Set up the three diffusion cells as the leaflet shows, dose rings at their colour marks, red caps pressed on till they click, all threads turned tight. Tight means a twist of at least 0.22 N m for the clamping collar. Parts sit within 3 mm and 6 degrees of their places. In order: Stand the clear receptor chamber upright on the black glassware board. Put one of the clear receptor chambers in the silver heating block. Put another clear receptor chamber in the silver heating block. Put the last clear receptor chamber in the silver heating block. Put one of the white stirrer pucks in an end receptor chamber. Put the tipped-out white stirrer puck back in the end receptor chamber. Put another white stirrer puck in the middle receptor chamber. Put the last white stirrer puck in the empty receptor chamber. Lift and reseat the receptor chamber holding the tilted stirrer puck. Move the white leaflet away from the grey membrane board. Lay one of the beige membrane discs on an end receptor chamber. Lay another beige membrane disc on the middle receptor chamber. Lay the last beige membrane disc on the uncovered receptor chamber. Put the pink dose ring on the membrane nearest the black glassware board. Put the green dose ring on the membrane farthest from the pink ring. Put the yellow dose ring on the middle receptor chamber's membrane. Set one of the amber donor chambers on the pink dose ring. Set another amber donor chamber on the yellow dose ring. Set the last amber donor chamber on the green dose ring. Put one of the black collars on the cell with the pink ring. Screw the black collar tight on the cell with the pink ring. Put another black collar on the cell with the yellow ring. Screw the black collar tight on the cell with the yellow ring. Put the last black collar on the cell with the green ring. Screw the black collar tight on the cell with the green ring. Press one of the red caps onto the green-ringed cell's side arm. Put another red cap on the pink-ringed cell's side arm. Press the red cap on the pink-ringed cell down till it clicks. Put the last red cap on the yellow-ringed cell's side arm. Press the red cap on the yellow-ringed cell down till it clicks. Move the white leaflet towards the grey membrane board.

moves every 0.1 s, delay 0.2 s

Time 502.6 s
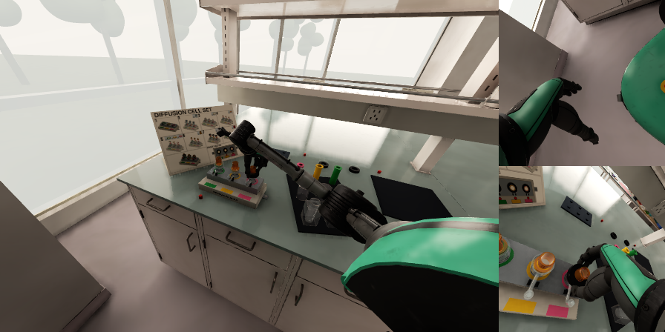C533 R513592388500600500558500582045t515516624i524575625m506576626r490542556l478542551e564569319 L424728205493598481546486412096t515512623i521394624m504394625r487393622l472396602e461602165 E468528

Rt501507499i500497499m500497499
R500499501500497500500t500499500i500501500m500501500
R500500501500479500500t500499500i500501500m500501500
R500500500500459500500t500499500i500502500m500502500e539494492
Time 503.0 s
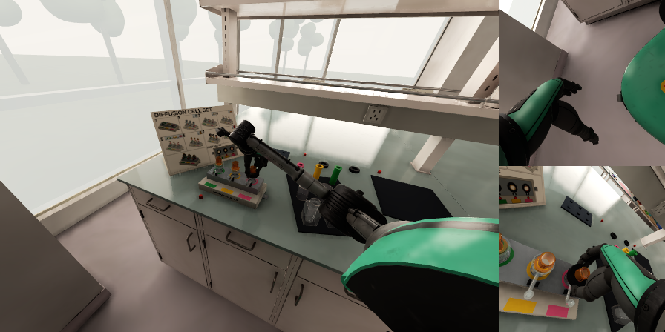C533 R513592388500600500558500582045t515515624i524576625m506576626r490543556l478542551e564569318 L424728205493598481546486412096t515512623i521394624m504394625r487393622l472396602e461602165 E468528

R501500499500447500500t500499500i500502500m500503500
R501499498500444501500t499497500i500504500m500504500
R500499499500444501500t499497500
R499499499501444501500t500499500r500499502l500499501
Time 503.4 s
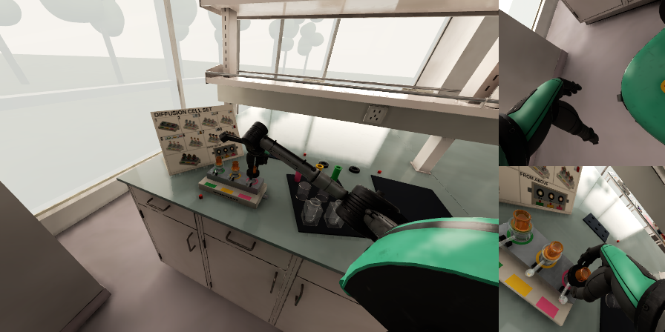C533 R513592388501600499514500599050t515513624i524578625m506579626r490543556l478542551e576567316 L424728205493598481546486412096t515512623i521394624m504394625r487393622l472396602e461602165 E468528

R499499500501444501500t500501500r500500504l500498504
R500499500500444501500r500499504l500499503
R500498500500445502500r500497504l501499505
R500499500500445502500r500498504l501499504
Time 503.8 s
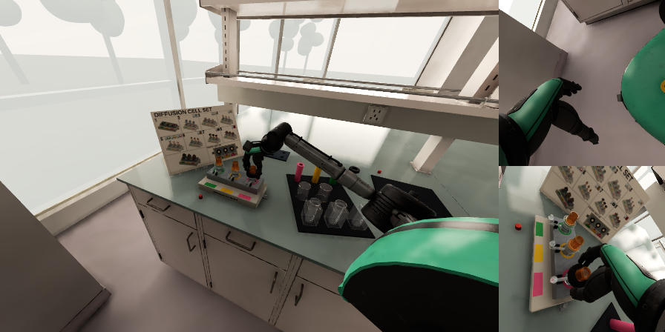C533 R513592387502600500439501579055t515511624i524581625m506582626r490542558l478541553e586563312 L424728205493598481546486412096t515512623i521394624m504394625r487393622l472396602e461602165 E468528

R500499500500444501500r500498504l501499504
R500499500500444500500r500500502l500500502
R499500499500447500500r500500502l500500502
R499500499500450500500l500500501
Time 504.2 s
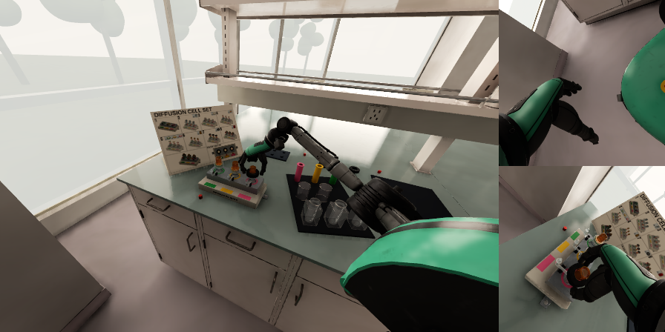C533 R513592387500600500400500502055t515512624i524581625m506582626r490540564l479539558e572561320 L424728205493598481546486412096t515512623i521394624m504394625r487393622l472396602e461602165 E468528

R500499499500463500500r500500502
R500498499500482499500
R501499499500495499500
hold
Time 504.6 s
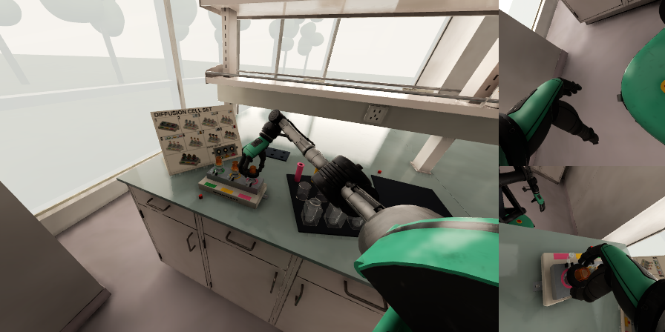C533 R513592387499600500417499445055t515512624i524581625m506582626r490540566l478539560e555552326 L424728204493598481546486412096t515512623i521394624m504394625r487393622l472396602e461602165 E468528

hold
Ri500499500m501499500
R500499501500501499500t500505500i500495500m501495500
R500499501500505499500m500495500
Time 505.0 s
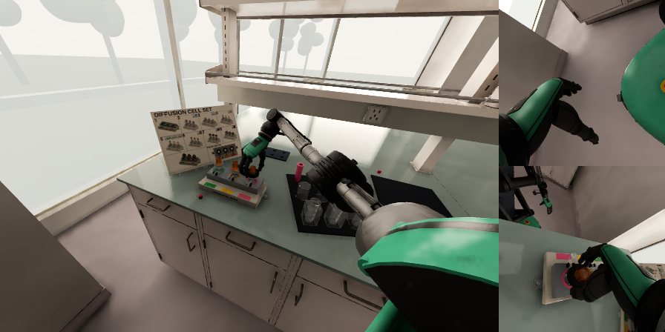C533 R513592387500600500418500443055t515512624i524581625m506582626r490540566l479539560e554552326 L424728205493598481546486412096t515512623i521394624m504394625r487393622l472396602e461602165 E468528

R500500501500521499500t500505500i500495500m500495500
R501501500500538500500t501504499i500498500m500498499
R502500500500549501500t502515498i499494499m500494498r500501498l500500498e558527479
R501500499500554501500t503525495i498489498m499489497r500500497l501500497
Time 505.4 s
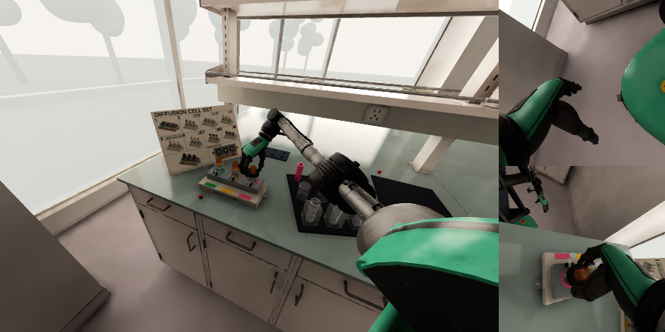C533 R513592387501600500408501460047t514515625i524577625m506577626r490540566l479539560e564558323 L424728204493598481546486412096t515512623i521394624m504394625r487393622l472396602e461602165 E468528

R500500500500556501500t503527494i498486497m499487496r500500497
R499500500501556501500t502527493i498484497m500486496r500500497l501501497
R499500500501556501500r500500497
R499500500500556501500r500500497l500500498
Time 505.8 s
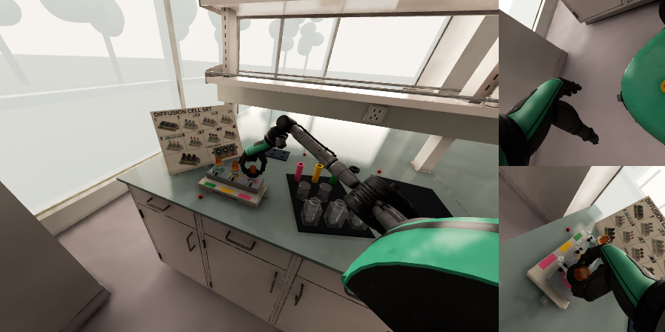C533 R513592387501600499403502525044t515517624i524577625m506576625r490540564l479539557e580562316 L424727205493598481546486412096t515512623i521394624m504394625r487393622l472396602e461602165 E468528

R499500500500556501500t503527494m500487497r500500497l500500498
R499500501500556500500t503526495i499486498l500500498
R500500501500557500500t503524495i499488498m500489497r500501497l500501498
R500500502500557500500t503522495i498489498m500490497l500501498
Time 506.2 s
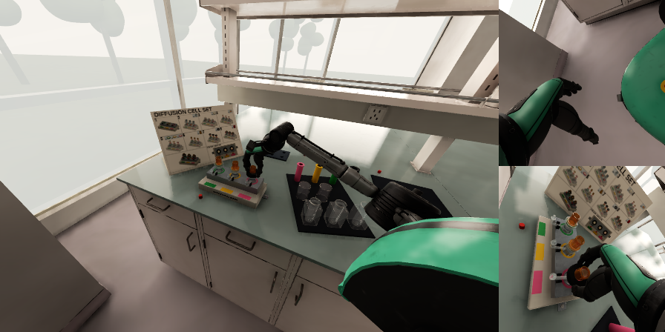C533 R513592388500600500459500591044t514517624i524576625m506576625r490540559l479540554e585563313 L424728205493598481546486412096t515512623i521394624m504394625r487393622l472396602e461602165 E468528

R500500502500557499500t504520496i498491498m500491498
R500500501500556499500t504519497m500492498r499501499l500501499
R500500500500541499500t504521496m500491498
R500500500500519498500t503523496i499490499r500501499
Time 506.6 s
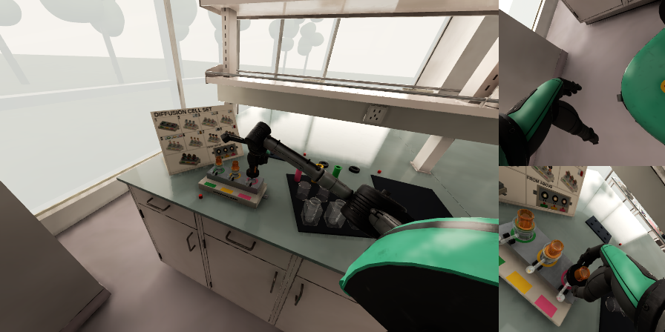C533 R513592388499600500528500596045t514516624i524575625m506575625r490541557l478541552e574567317 L424728205493598481546486412096t515512623i521394624m504394625r487393622l472396602e461602165 E468528

R501500500499505498500t503524495i498489498m500490497r500502499
Rt503525495
Rt503524496
Rt503521496i499490498m500491498
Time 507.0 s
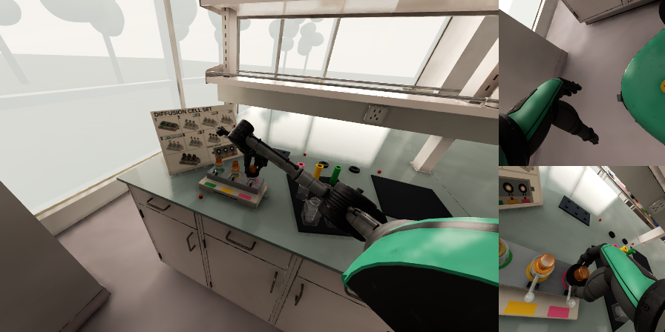C533 R513592388500600500561499579045t514516624i524575625m506575625r490543556l478542551e563568319 L424728205493598481546486412096t515512623i521394624m504394625r487393622l472396602e461602165 E468528

R500500501500499500500t501510499i500496499m500496499
R501500501500498500500t500500499i500501500m500501500
R501500500500483500500t500499500m500501500
R500500500500462500500t500499500i500502500m500502500e537494492
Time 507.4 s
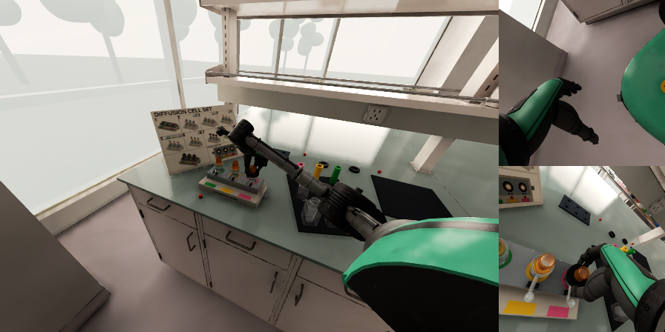C533 R513592388500600500560500580047t514514624i524576625m506576625r490543556l478542551e564568319 L424728205493598481546486412096t515512623i521394624m504394625r487393622l472396602e461602165 E468528

R500500499500448500500t500499500i500502500m500502500
R500500499500444500500t500498500i500504500m500504500
R500500498500443501500m500503500
R499499499500443501500
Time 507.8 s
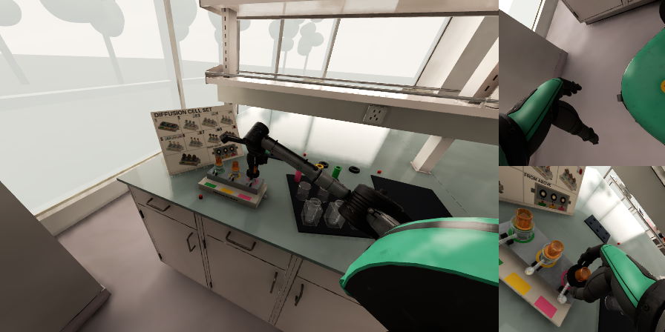C533 R513592388501600500510500599051t515512624i524578625m506578625r490543556l478542551e575567316 L424728205493598481546486412096t515512623i521394624m504394625r487393622l472396602e461602165 E468528

R500499499500443501500t500501500i500501500r500500503l500500502
R500499500500444501500t500501500r500498506l500499504
R500499500500444502500r500499504l501498506
R500498500499444502500r500498505l500499503
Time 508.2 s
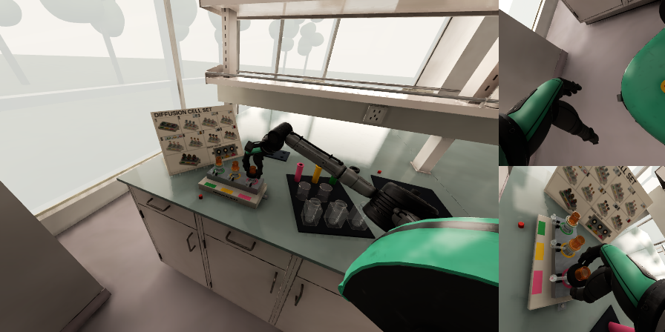C533 R513592388502600500428502569054t515512624i524581625m506581625r490542559l478541553e587562313 L424728205493598481546486412096t515512623i521394624m504394625r487393622l472396602e461602165 E468528

R500499500499443501500r500499504l500500502
R499499500500443500500r500498503l500500502
R499499500500446500500r500500502
R499499500500450500500
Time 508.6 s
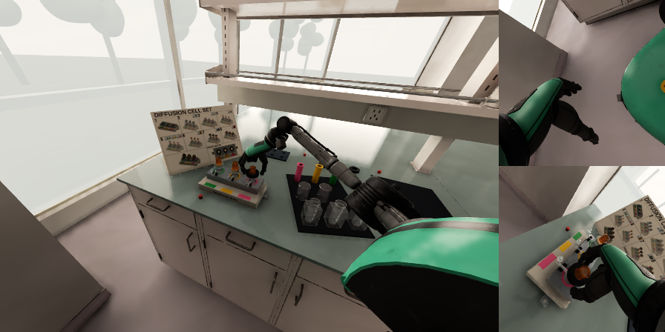C533 R513592388501600500400501496054t515512624i524581625m506581625r490540564l478540557e573561320 L424728205493598481546486412096t515512623i521394624m504394625r487393622l472396602e461602165 E468528

R500499499500459500500r500500501l501500501
R500498498500477499500
R501499499500492499500l500499501
Rl500499501
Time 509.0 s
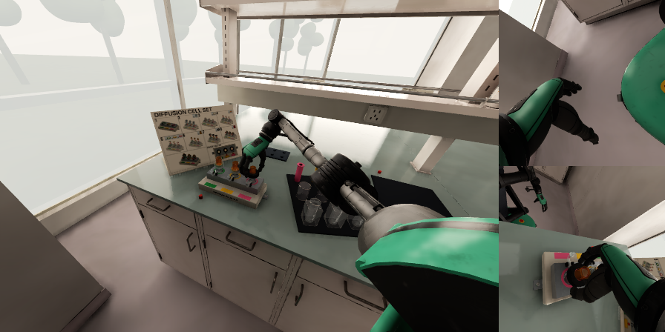C533 R513592387500600500417500444054t515512624i524581625m506581625r490540566l479540559e555552326 L424728204493598481546486412096t515512623i521394624m504394625r487393622l472396602e461602165 E468528

hold
Rt500505500i500495500m500495500
R499500500500502500500
R499500500500510500500t500505500i500495500m500499500
